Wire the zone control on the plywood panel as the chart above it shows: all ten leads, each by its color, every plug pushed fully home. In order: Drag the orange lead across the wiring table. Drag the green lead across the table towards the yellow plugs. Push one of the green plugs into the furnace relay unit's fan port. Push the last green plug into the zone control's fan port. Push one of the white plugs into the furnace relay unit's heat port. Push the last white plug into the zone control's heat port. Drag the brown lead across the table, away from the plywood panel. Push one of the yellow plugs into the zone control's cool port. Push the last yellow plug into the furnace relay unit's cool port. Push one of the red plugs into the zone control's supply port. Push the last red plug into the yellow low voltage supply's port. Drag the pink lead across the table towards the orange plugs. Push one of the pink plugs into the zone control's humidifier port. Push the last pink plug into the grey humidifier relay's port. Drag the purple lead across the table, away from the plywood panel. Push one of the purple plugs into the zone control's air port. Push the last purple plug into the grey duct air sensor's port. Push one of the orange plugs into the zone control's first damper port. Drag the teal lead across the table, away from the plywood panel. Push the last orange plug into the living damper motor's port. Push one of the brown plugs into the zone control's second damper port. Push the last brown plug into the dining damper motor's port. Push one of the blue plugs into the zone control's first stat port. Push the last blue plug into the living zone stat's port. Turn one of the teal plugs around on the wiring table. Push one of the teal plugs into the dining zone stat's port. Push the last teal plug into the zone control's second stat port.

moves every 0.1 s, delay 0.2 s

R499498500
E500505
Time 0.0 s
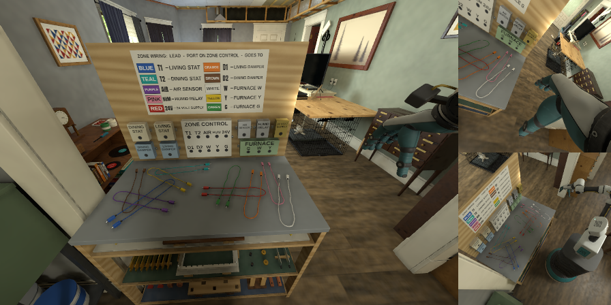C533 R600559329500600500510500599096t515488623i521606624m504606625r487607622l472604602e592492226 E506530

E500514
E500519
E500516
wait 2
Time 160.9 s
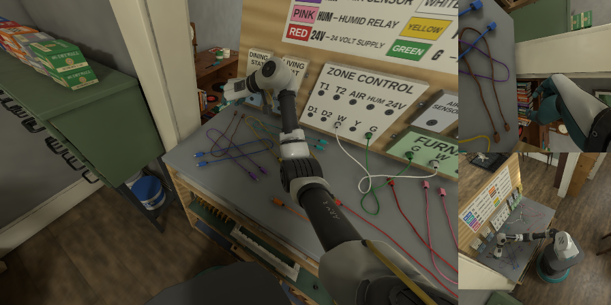C548 R508585392491579561401497489017t515524625i515570626m506543574r490540566l479539560e555591308 E483539

hold
R510506506500502499500
R520514514499503499500
R532525520498505498500
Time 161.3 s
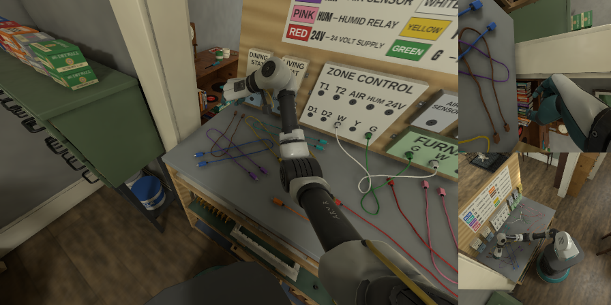C548 R508585392491579561401497489017t515524625i515570626m506543574r490540566l479539560e555591308 E483539

R536529522499506498500
R536531520499507498500
R531529515500506498500
R522526506502505499500
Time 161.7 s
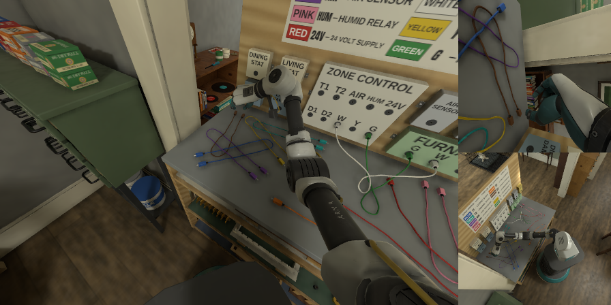C548 R520596400497580560400499496017t515524625i515570626m506543574r490540566l479539560e559590308 E483539

R513522499
R505513496502502500500
R501504497
hold
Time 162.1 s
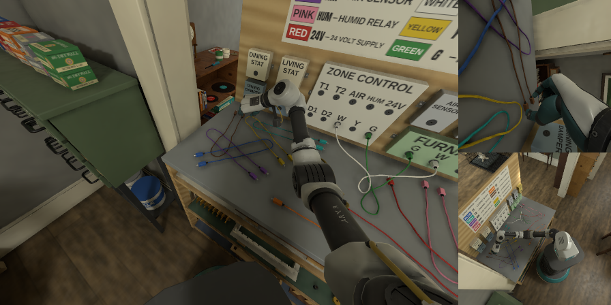C548 R528606402501579561400500501017t515524625i515570626m506543574r490540566l479539560e564593305 E483539

hold
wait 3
Rt500496501i500505501
Rt499485502i499517502
Rt500473500i500526500
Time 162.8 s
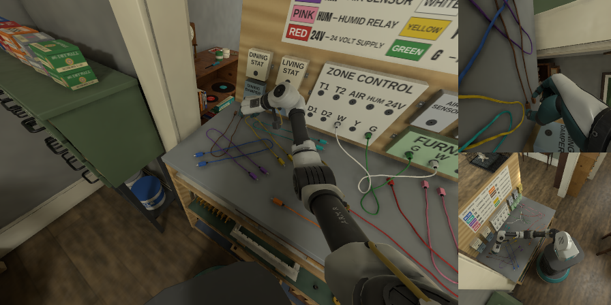C548 R528606402501579561400500502018t515524625i515570626m506543574r490540566l479539560e564594304 E483539

Rt500470498i500527497
Rt501479497i501519497
hold
hold
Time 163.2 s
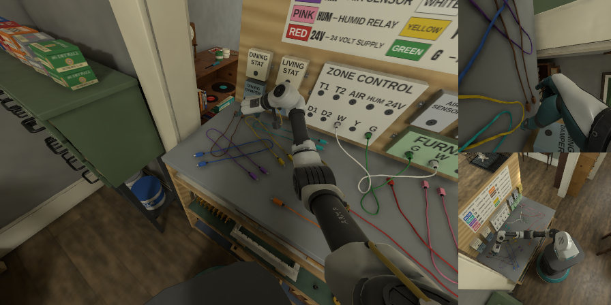C548 R528606402501579561400500502062t515494625i515600625m506543574r490540566l479539560e564594304 E483539

hold
Rt500505501i500495501
Rt500511501i500488501
Rt500514500i500488500
Rt500512496i500492498
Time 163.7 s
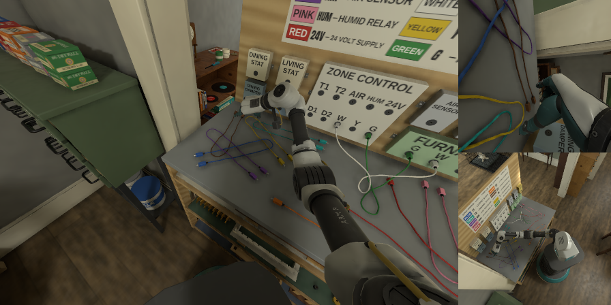C548 R528606402501579561400500502065t516492624i515600626m506543574r490540566l479539560e564594304 E483539

Rt500510491i500490487
Rt500512484i500488483
Rt500511486i501490485
Rt500511491i501490494
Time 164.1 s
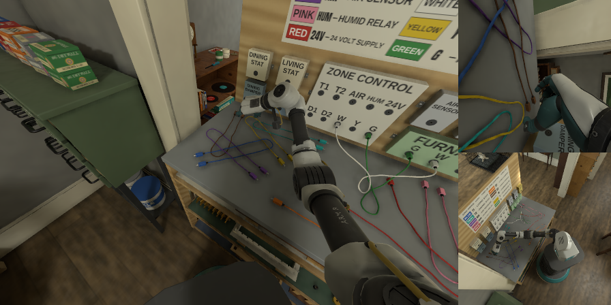C548 R528606402501579561400500502039t516509618i515583618m506543574r490540566l479539560e564594304 E483539

Rt501510497i501490499
Rt501506499i501495500
Rt501507500i501495500
Rt500498500i501497499r500500499l500500499
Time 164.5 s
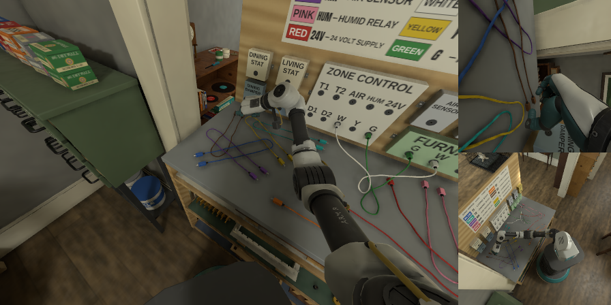C548 R528606402501579561400500502019t517523606i517570608m506543574r490540566l479539560e564594304 E483539

Rt500498500i500497500r499500500l501500500
Rt500501500
hold
Rt500501500i500498500
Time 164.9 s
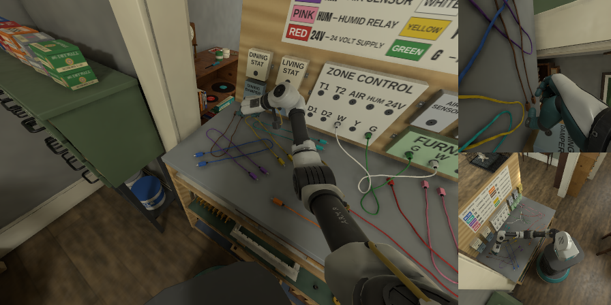C548 R528606402501579561400500502016t517523606i517566608m506543574r490540566l479539559e564594304 E483539

R500499500t500505498i501494498m500500498r501500498l500501498
R500503505t500502500i500501500m500501500r501500500l500501500
R500506510i500502500m500500501
R499509514r500500501l500500501
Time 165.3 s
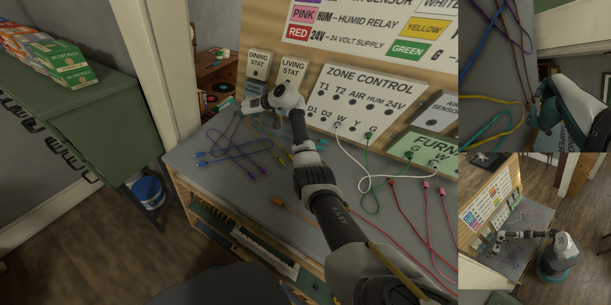C548 R528607403501579561400500502010t517528606i518563607m506543573r490540565l479539559e564594304 E483539

R499509515501500500500
R499509514
R500509513
R500511508
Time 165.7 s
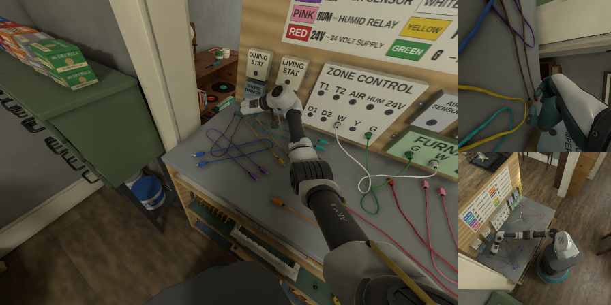C548 R528611408501579561400500502011t517528607i518566607m506543574r490540566l479539560e562591307 E483539

R500513503
R500513499
R500511498
R499508498
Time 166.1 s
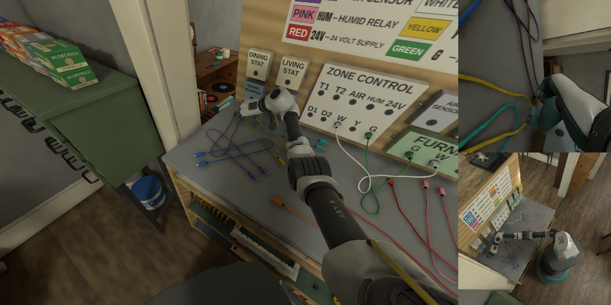C548 R528616412501579562400500502011t517528607i518566607m506543574r490540566l479539560e560589308 E483539

R499506498
R499504498
Rt501499500
Ri500501501
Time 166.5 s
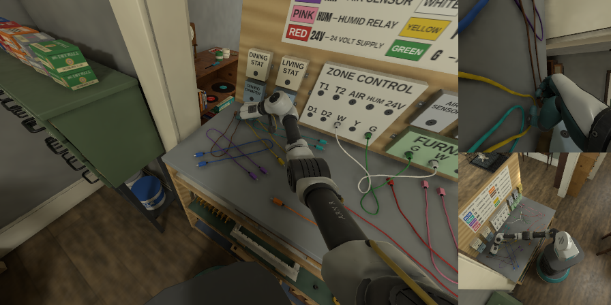C548 R528619412501578562400499502011t516528606i518566607m506543574r490540566l479539560e560590308 E483539

hold
hold
Rt501504500i500496501
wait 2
Rt501503501i501496501
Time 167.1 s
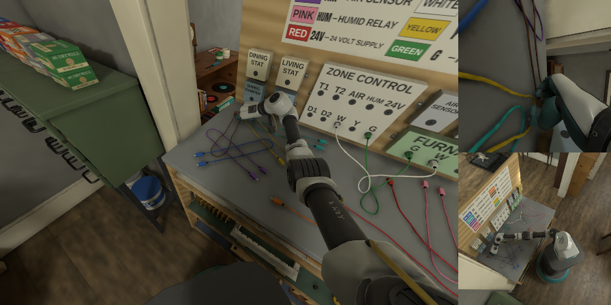C548 R528619412501578562400499502009t517529606i518564607m506543574r490540566l479539560e560590308 E483539

Ri500496501
Rt500498500i500495500
Rt500496500i500495500
Ri501495500
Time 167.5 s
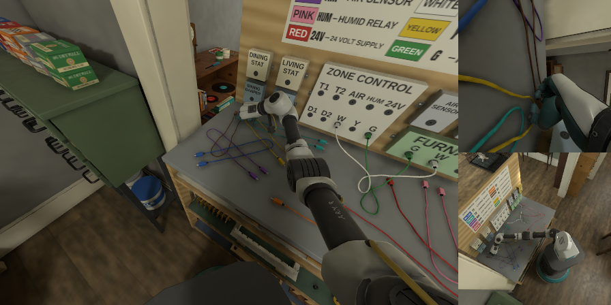C548 R528618412500578562400499502004t517533606i518562608m506543574r490540566l479539560e560590308 E483539

Ri501495500
Ri501495500
Ri501495500
Ri500495500
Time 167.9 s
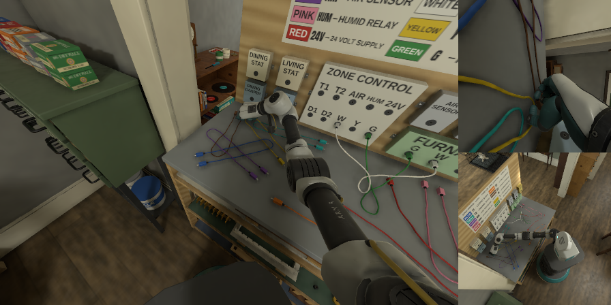C548 R528618412500578562400499502007t517529606i518559608m506543574r490540566l479539560e560590308 E483539

Rt500503499i500497499
Rt502511496i502491495m500500497r500501498l500500498
Rt502518492i503485491r500500497
Rt502517491i503484490m500500497r500500497l501500497
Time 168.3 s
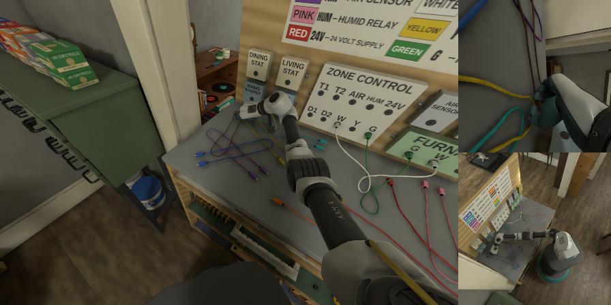C548 R528618412500578562400499502004t517531606i519556607m506543574r490540566l479539560e560590308 E483539

Rt502514493i503487493m500500497r500500497
Ri503486492m500500497r500500497l501501498
Rt502514492m500500497r500500497l500500498
Rt502515490i503484490m500500497r500500497l500500498
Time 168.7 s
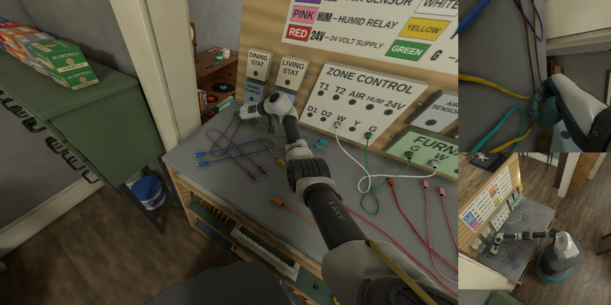C548 R528619412501578562400499502000t518539604i519552605m507543570r490540562l479540556e560590308 E483539

R501499499m500500497l500500498
R502492500t502516490m500500497r500501497l500501498
R503483498499500500500i503483489m500500497l500501498
R504475494497501501500t502518489i504483488m500501498l500501498
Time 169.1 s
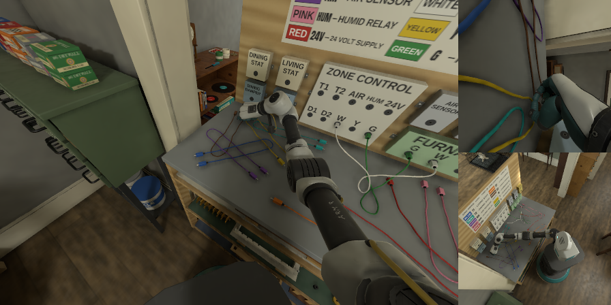C548 R528618412501579562400499502000t518539605i520551607m507543566r491540559l479540554e560590308 E483539

R504466486494503502500t502515491i503486490m500501498r499501499
R506459479490505503500t501511494i502489493m500501498r499501499l500501498
R509452473488507504500t501510495i502491494m500501499l500501499
R511449470486508505500t501511494i502490493r500501499
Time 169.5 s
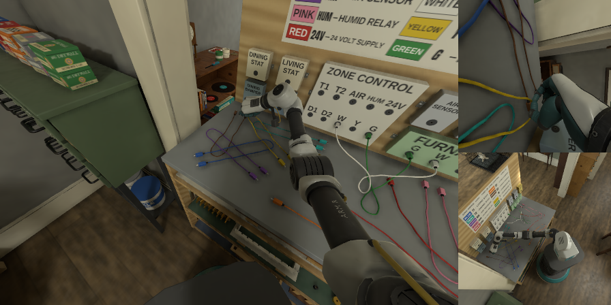C548 R530609409501582557400498505000t518538607i519550608m507544563r490541557l478541551e561588308 E483539

R514447469486508505500t501513492i502488491
R515447471487507506500t502515491i503486490r500501500
R517446473489506507500t502517489i503485488
R517443476490505509500t502518488i503483487
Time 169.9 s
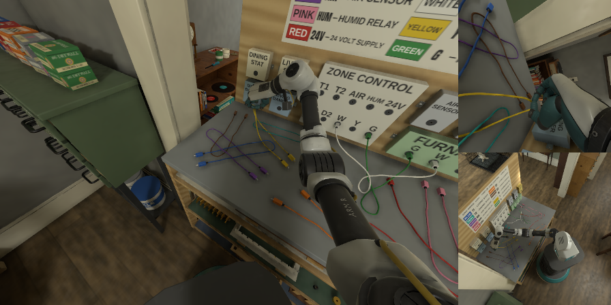C548 R534591397501590543401493515000t518538607i520550608m507545562r490542556l478542550e566584309 E483539

R516441480492503511500t503520486i505482485
R515441485495502513500t502518487i504483486
R513440488497501515500t502515491i503487490r500501499
R509440491500502516500t501510494i502490493
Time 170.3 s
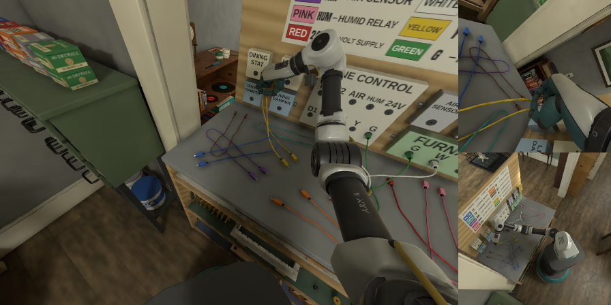C548 R540570389491594532404483522000t518539607i519549608m507545562r490543556l478542550e572576310 E483539

R505439494502502516500
R501438497504502516500
R498438499504502515500
R496439501505503515500
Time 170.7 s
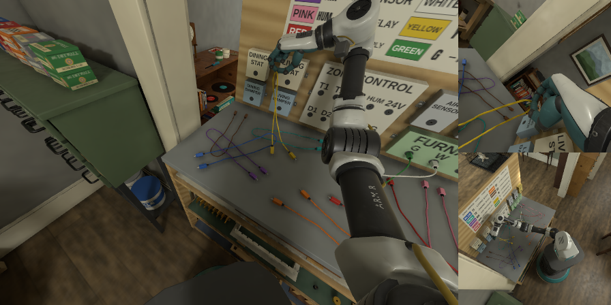C548 R543548386472590533410464524000t518538607i520550608m507545562r490544555l478542550e575565311 E483539

R494439503506503516500
R494440504507503517500
R493440504507503517500t501512493i502489492
R493441503506503517500
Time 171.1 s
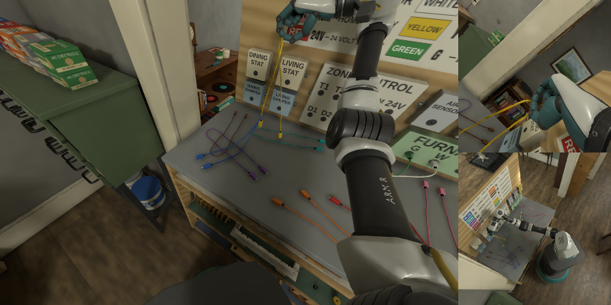C548 R541524388456580540420444524000t518538607i520550609m507545562r490544555l478542550e574554312 E483539

R493440502506503517500
R494441500506502518500t502514492i503488491
R495445498505502517500t502515490i503486489
R496452496504502515500t502517489i504485488
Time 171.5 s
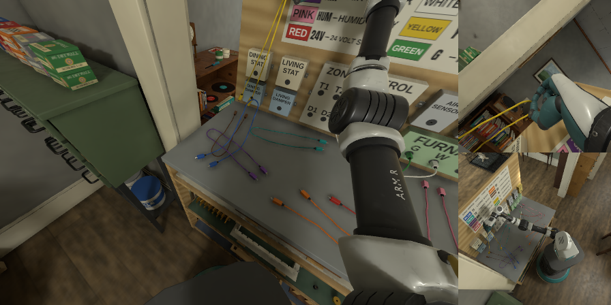C548 R539502390441565547436426521000t518538607i519550608m507545562r490544555l478542550e571544313 E483539

R497466495503501510500t502519487i504483486
R498482496t502515490i503486489
Rt501510494i502490493
hold
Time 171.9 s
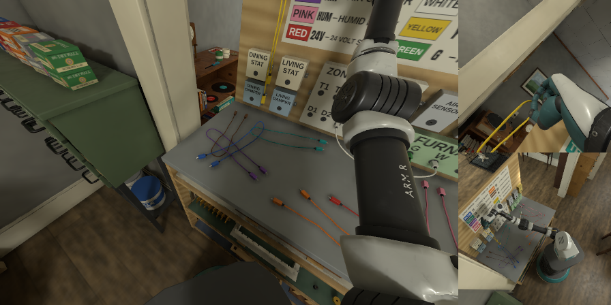C548 R537485389431552551450416518000t518539607i519550608m507545562r490544555l478542550e569536312 E483539

hold
hold
hold
hold
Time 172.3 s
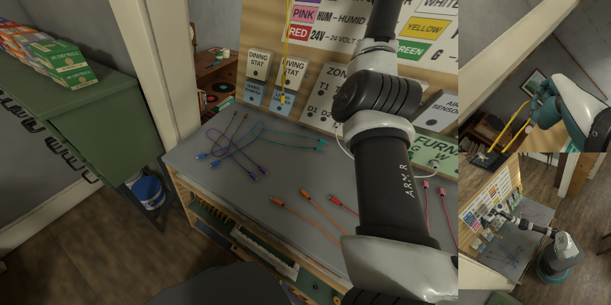C548 R537485389431552551450415518000t518538607i520550609m507545562r490544555l478542550e568536312 E483539

R498498497
hold
hold
hold
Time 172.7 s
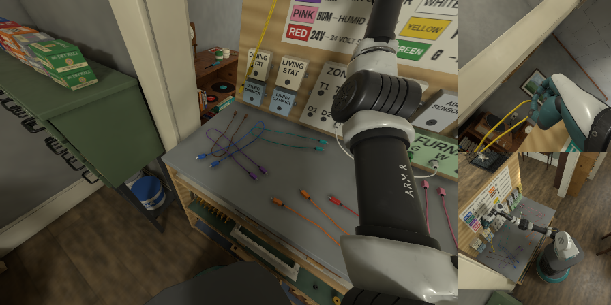C548 R537485389431552551450415518000t518538607i520550609m507545562r490544555l478542550e568536312 E483539

hold
hold
hold
hold
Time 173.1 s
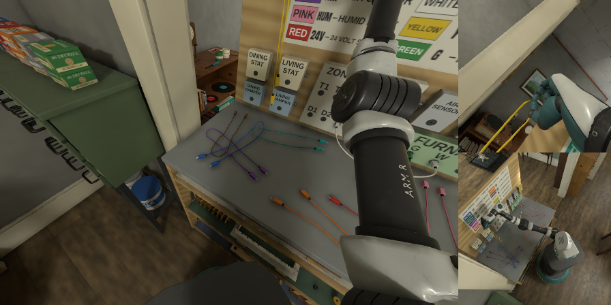C548 R537485389431552551450415518000t518538607i520550609m507545562r490544555l478542550e568536312 E483539

hold
hold
hold
hold
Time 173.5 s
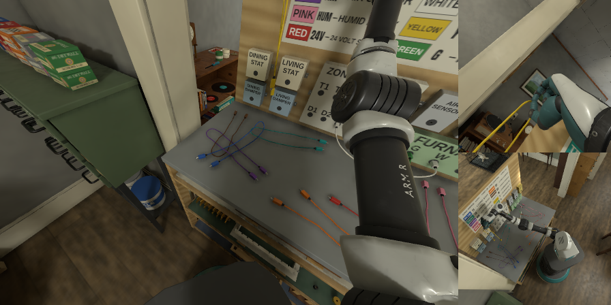C548 R537485389431552551450415518000t518538607i520550609m507545562r490544555l478542550e568536312 E483539

hold
hold
hold
hold
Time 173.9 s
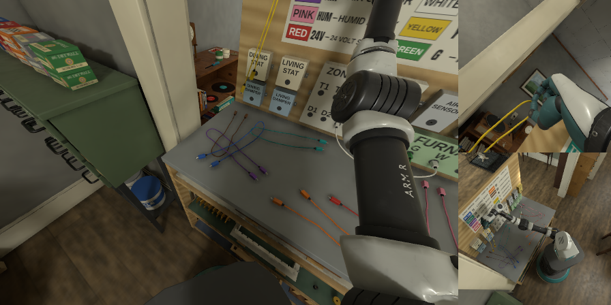C548 R537485389431552551450415518000t518538607i520550609m507545562r490544555l478542550e568536312 E483539

hold
hold
hold
hold
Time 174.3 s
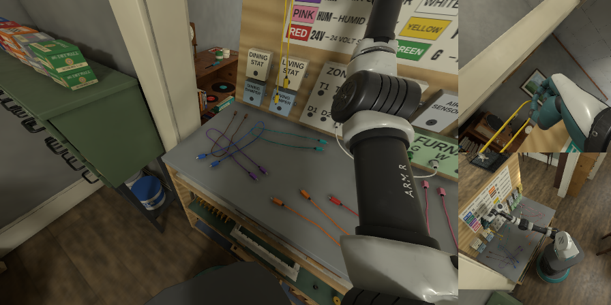C548 R537485389431552551450415518000t518538607i520550609m507545562r490544555l478542550e568536312 E483539

hold
hold
hold
hold
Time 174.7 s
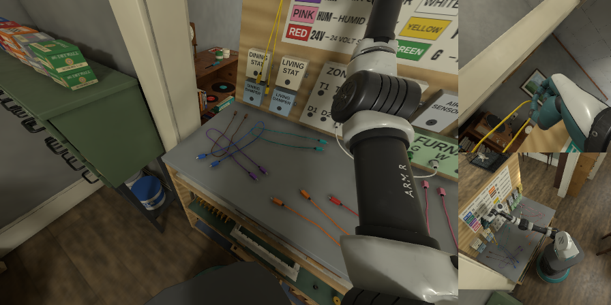C548 R537485389431552551450415518000t518538607i520550609m507545562r490544555l478542550e568536312 E483539

hold
hold
hold
hold
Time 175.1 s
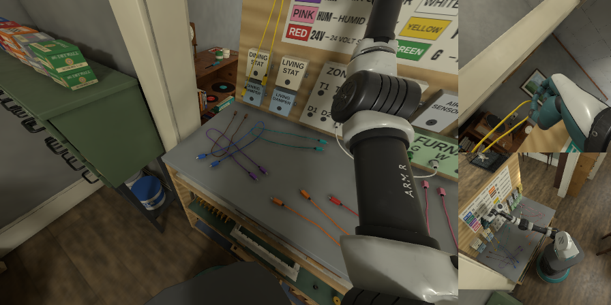C548 R537485389431552551450415518000t518538607i520550609m507545562r490544555l478542550e568536312 E483539

hold
hold
hold
hold
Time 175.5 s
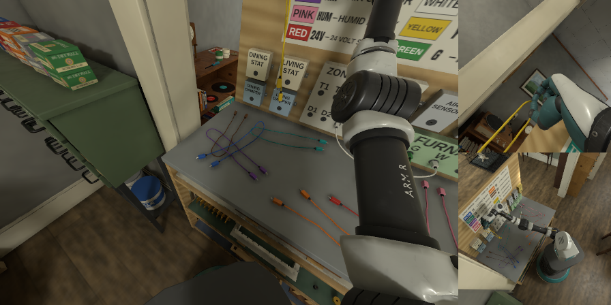C548 R537485389431552551450415518000t518538607i520550609m507545562r490544555l478542550e568536312 E483539

hold
hold
hold
hold
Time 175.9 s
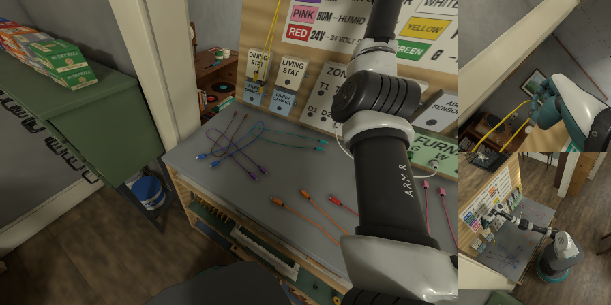C548 R537485389431552551450415518000t518538607i520550609m507545562r490544555l478542550e568536312 E483539

hold
hold
hold
hold
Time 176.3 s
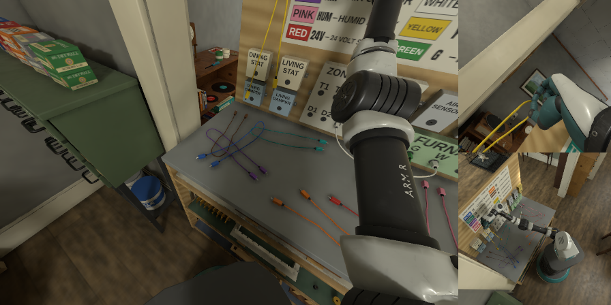C548 R537485389431552551450415518000t518538607i520550609m507545562r490544555l478542550e568536312 E483539

hold
hold
hold
hold
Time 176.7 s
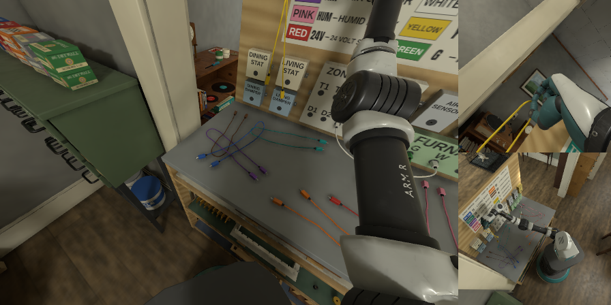C548 R537485389431552551450415518000t518538607i520550609m507545562r490544555l478542550e568536312 E483539

hold
hold
hold
hold
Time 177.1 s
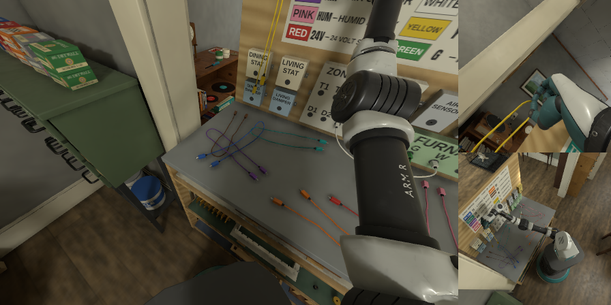C548 R537485389431552551450415518000t518538607i520550609m507545562r490544555l478542550e568536312 E483539

hold
hold
hold
hold
